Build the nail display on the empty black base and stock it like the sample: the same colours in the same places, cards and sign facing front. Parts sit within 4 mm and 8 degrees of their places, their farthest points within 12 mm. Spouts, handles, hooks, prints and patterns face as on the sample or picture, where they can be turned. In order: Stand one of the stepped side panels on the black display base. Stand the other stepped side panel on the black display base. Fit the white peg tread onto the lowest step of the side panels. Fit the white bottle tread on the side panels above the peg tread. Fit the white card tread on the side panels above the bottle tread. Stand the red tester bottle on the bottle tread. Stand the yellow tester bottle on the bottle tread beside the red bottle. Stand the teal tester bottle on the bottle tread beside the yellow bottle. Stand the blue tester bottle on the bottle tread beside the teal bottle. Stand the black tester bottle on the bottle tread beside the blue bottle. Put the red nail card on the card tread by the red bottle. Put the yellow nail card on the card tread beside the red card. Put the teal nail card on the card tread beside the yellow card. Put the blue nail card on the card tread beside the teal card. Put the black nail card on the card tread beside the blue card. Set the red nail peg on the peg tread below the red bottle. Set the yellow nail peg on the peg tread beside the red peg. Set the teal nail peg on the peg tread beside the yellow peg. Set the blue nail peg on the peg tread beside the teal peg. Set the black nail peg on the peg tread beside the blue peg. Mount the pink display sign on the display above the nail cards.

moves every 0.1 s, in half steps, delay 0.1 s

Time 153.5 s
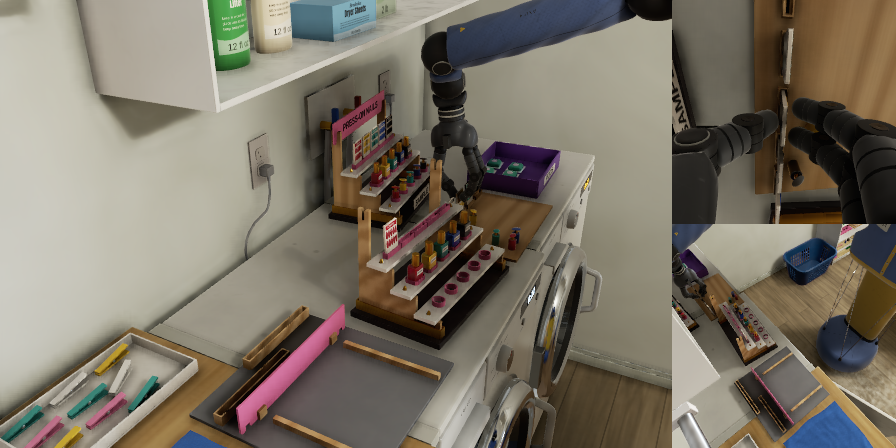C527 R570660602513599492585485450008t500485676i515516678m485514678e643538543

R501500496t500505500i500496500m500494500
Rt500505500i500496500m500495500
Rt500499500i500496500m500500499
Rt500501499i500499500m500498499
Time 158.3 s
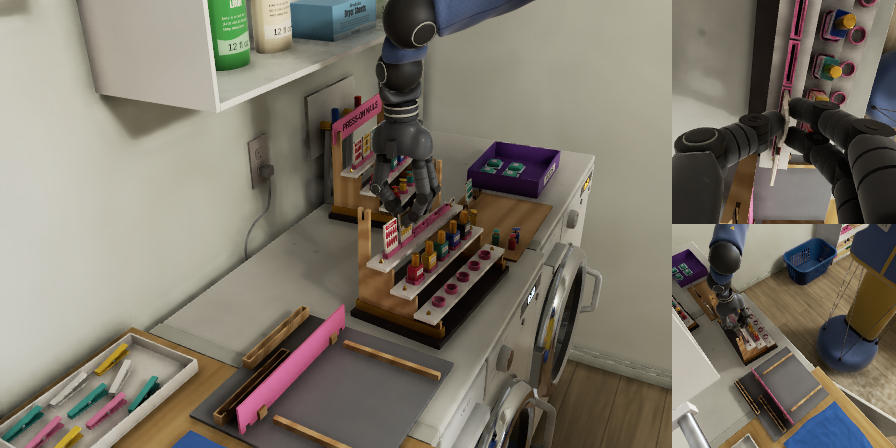C527 R528630514504600496586494450000t500489676i515512678m485510678e630510526

R501500498t500499500i500501500m500501500
Rt500498500i500502500m500502500
Rt500497500i500503500m500503500
Rt500496500i500504500m500504500
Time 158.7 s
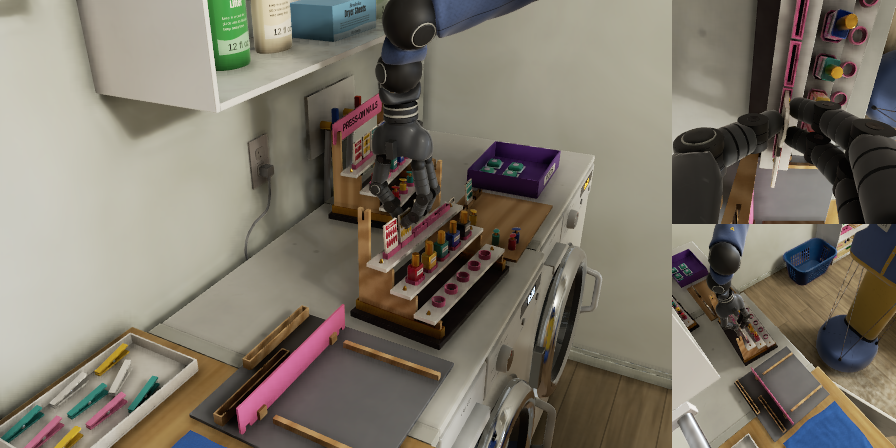C527 R528630514504600496586495450003t500487677i515514678m485511679e630511526

Rt500493500i500506500m500507500
Ri500504500
Ri500502500
hold
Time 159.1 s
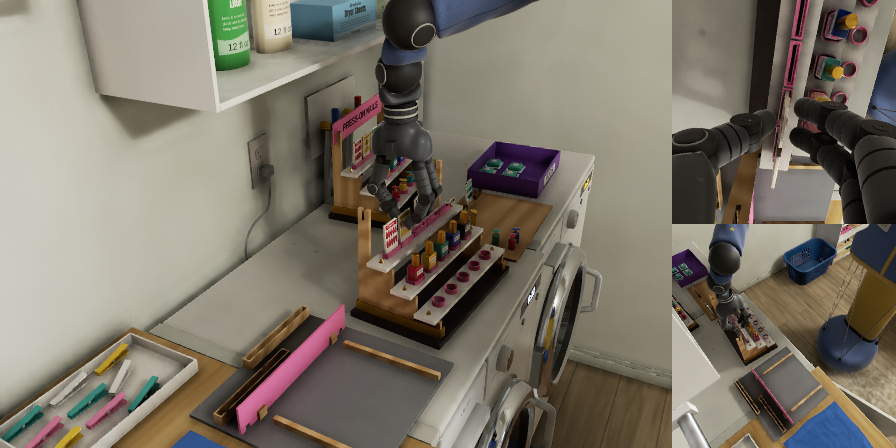C527 R528630514504600496586495450015t500481677i515519678m485518679e630511526

hold
R501492496
R501484496
R501466496e499484491
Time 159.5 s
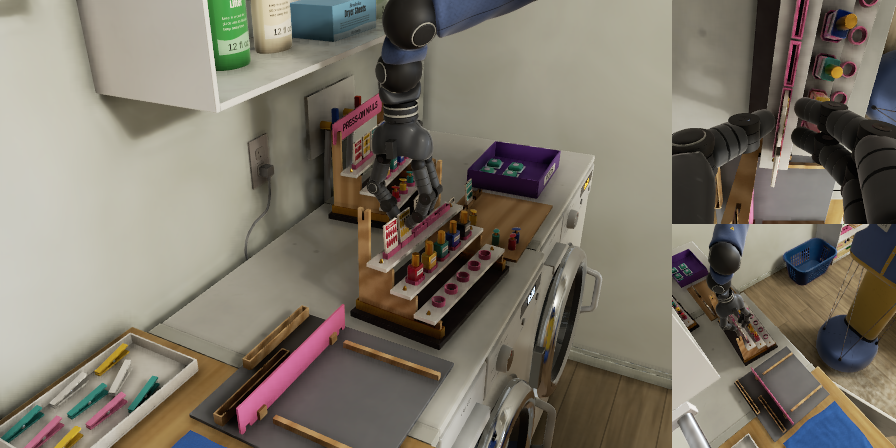C527 R528629514504600496586495450016t500480677i515519678m485518679e631510526

R503452497t500498500i500501500m500502499e503476491
R514452503e511478500
R529462508t500499500e522482510
R556478523499500497500
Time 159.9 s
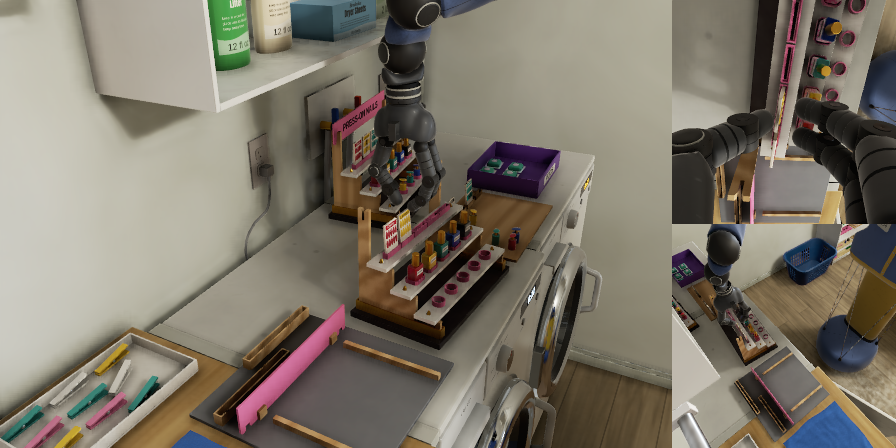C527 R531621515504600496586495450019t500479677i515519678m485520678e634504526

R578490537
R593498553499500497500
R598504564497500497500
R597508572e576508549
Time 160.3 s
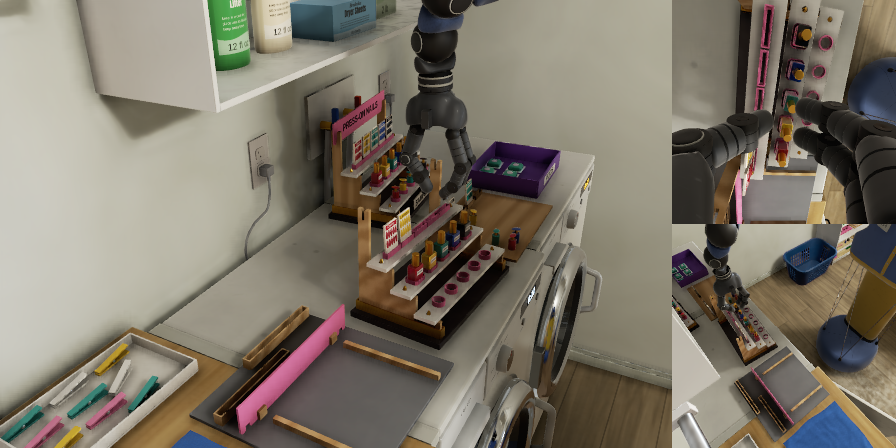C527 R549620526505600495586493450019t500479677i515520678m485520678e651503537

R592514579500500496500e570506541
R581518587500500496500e560512535
R572524595500500496500e548520531
R561528601500500496500e537524526
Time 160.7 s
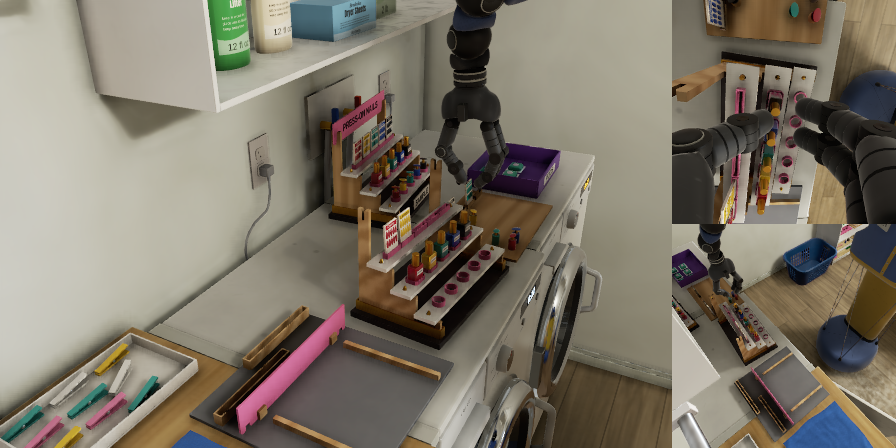C527 R567625545507600494586491450019t500479677i515520678m485520678e666504545

R553532605500500496500e524528522
R544536608e509530516
R534540611499500497500e494536511
R523542611499500497500e477540504
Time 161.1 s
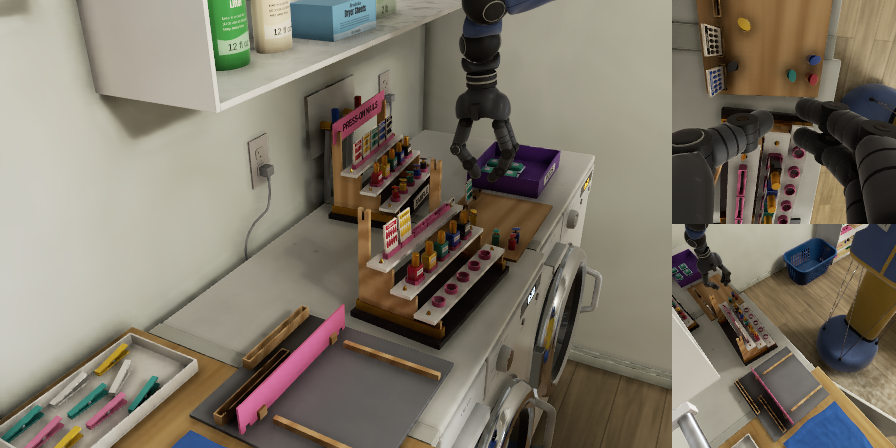C527 R577633568509599492586488450019t500479677i515520678m485520678e670510549

R516544612501500496500
R508544612501500496500
R502546611
R497548607501500498500
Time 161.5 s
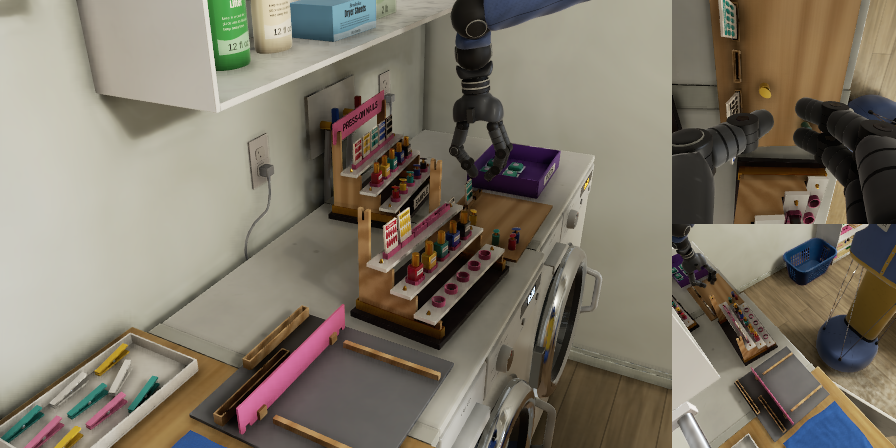C527 R579643593512599490585485450019t500479677i515520678m485520678e661519549

R494546602
R490536584503500497500
R492526563e412594466
R491514535
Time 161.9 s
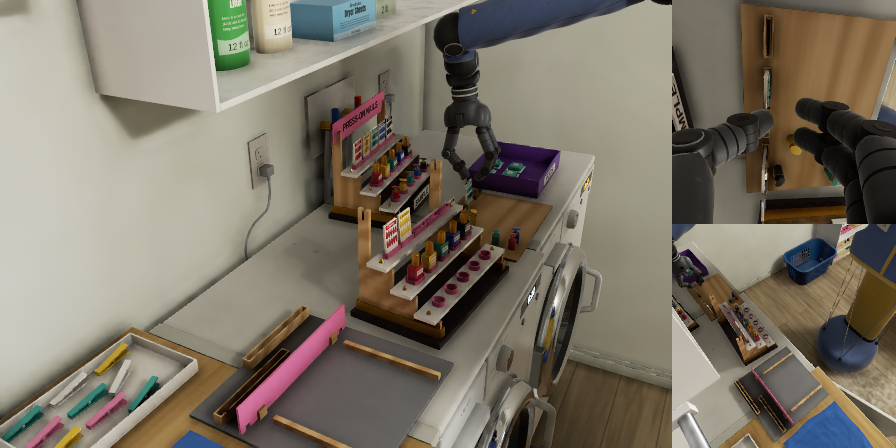C527 R578652612513599490585483450019t500479677i515520678m485520678e644535543

R497506514
hold
hold
hold
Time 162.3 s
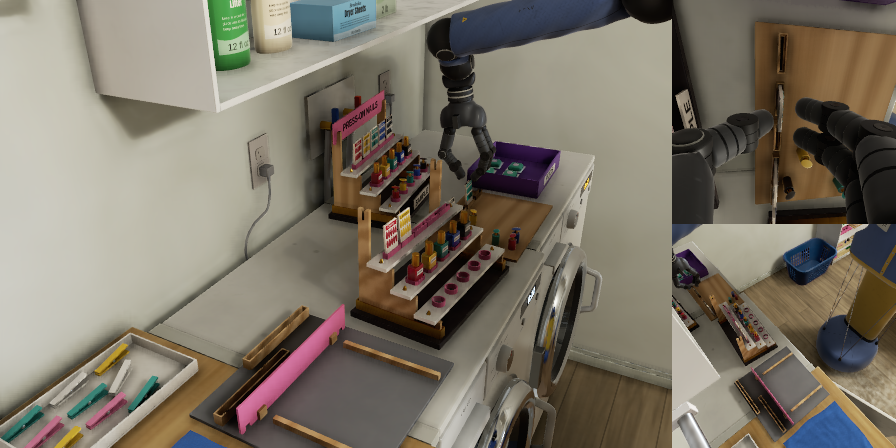C527 R577653615513599491585484450019t500479677i515520678m485520678e642538542

hold
hold
hold
hold
R507496494
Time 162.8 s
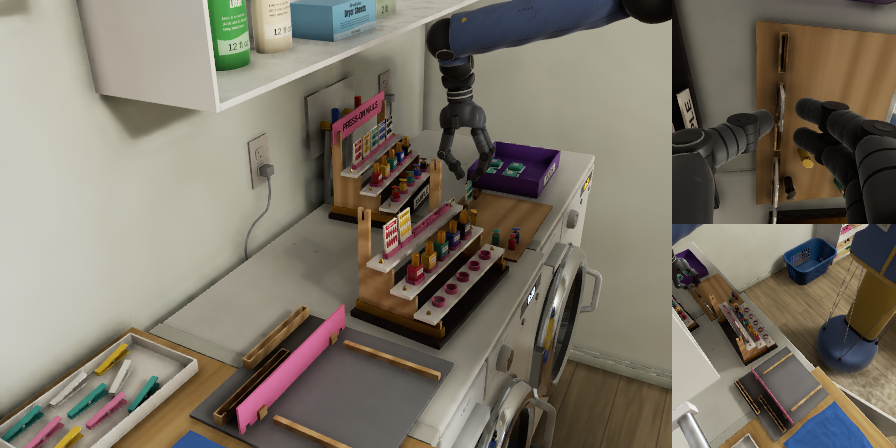C527 R577653615513599491585484450019t500479677i515520678m485520678e642538542

hold
hold
hold
R504506495
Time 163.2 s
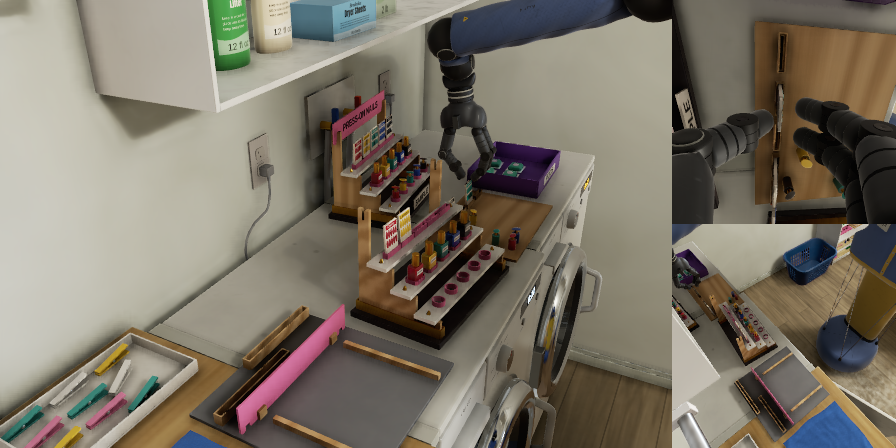C527 R577653614513599491585484450019t500479677i515520678m485520678e642538543

R504512495500502500500
R504518495
R504520495
R504520495
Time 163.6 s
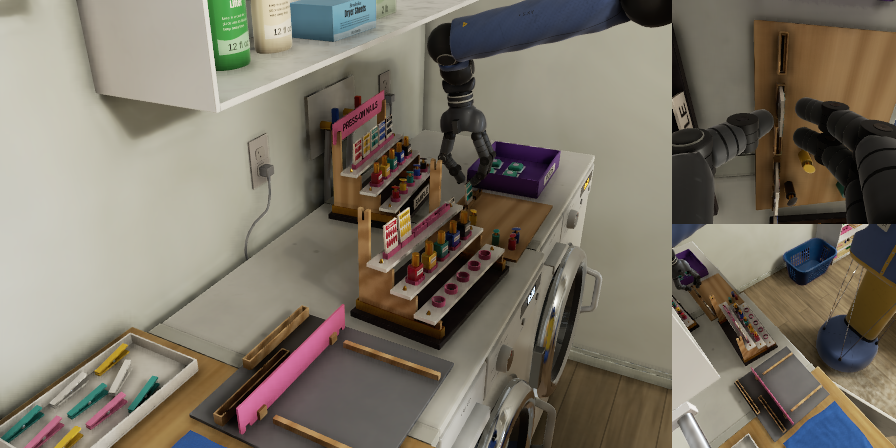C527 R577657614513599491585484450019t500479677i515520678m485520678e642540543

R504516495t500504500i500496500m500497500
R502510494t500505500i500495500m500496500
Rt500505500
R504498495t500505500i500495500m500496500
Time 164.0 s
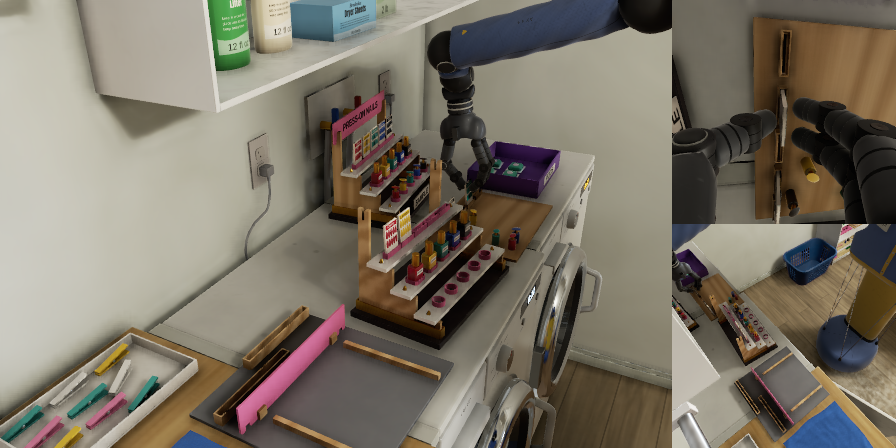C527 R577660614513599491585484450012t500482677i515516678m485518678e642543543

R504498495t500505500i500495500m500496500
R504500495t500505500i500495500m500496500
Rt500505500i500495500m500496500
Rt500505500i500495500m500496500
